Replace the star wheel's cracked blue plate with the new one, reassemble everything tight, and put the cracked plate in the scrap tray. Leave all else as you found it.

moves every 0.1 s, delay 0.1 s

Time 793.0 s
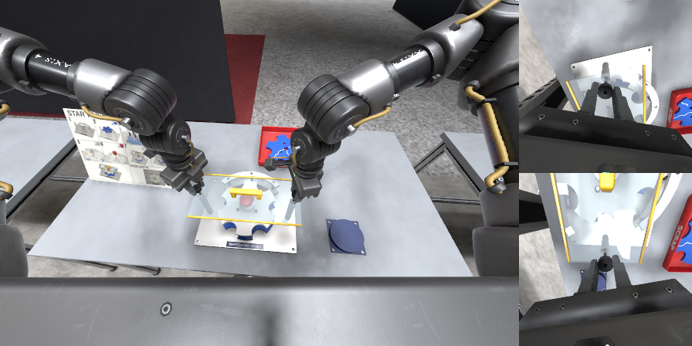C554 R527613312500600500482500598026e580517326 L452614318500600500550500587026e397519319 E500554

hold
hold
R500500500
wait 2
R499501500500499500500 L500502500501501500500
R499503500 L500503500
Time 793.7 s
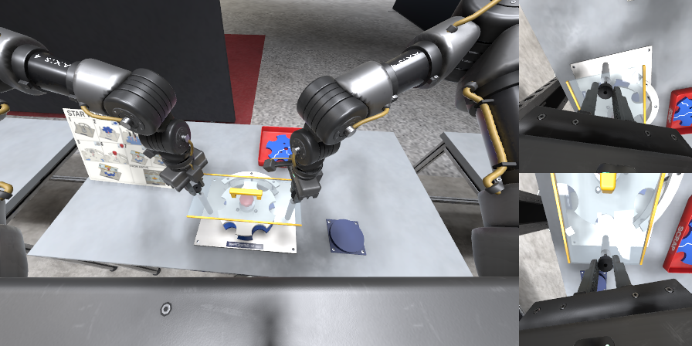C554 R527613312500600500482500598026e580518326 L452614318500600500550500587026e397519319 E500554

R499505500 L500504499
R500505500 L500505500
R500505500 L500506500
R500506500 L500506500
R500506500 L500506499
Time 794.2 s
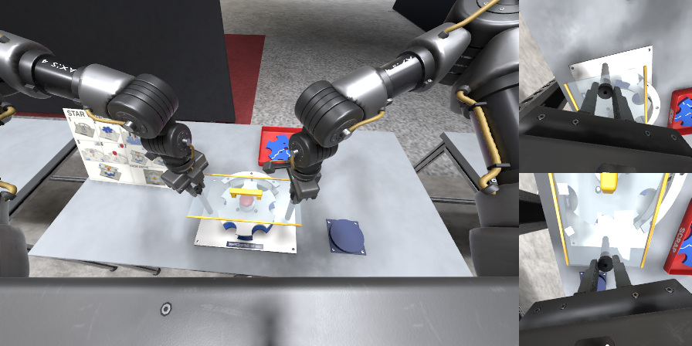C554 R527616312500600500481500598026e579520327 L452616318500600501551499586026e398521320 E500554

R500506500 L500506500
R500507499 L500506500
R500505500 L500505500
R500503500 L500503499
L500502499
